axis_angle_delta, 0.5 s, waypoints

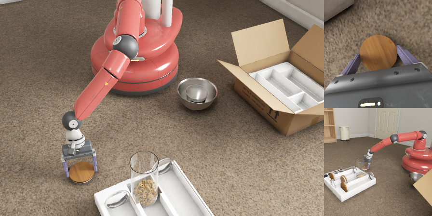R 742 36 21, 31 20 -93, 54 -84 0, 101. Camera 1457 553 1138, -71 -19 -67, -28 96 3

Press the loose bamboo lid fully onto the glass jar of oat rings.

position: 0.0 0.0 2.5; rotation: -0.04 -0.16 0.99 0.6; gripper: 9.1
